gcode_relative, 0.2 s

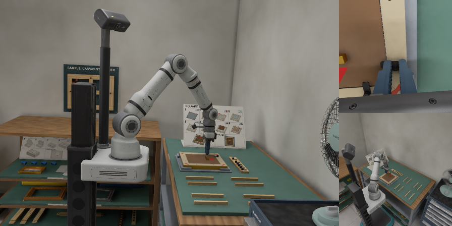R 504 268 60, -1 0 -100, -6 100 1, 10. Base. Camera 217 -1526 567, 3 99 -16, 100 -2 5

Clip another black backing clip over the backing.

G91 G1 X0.0 Y0.0 Z-7.1 A0.0 B0.0 C0.0 S0.2
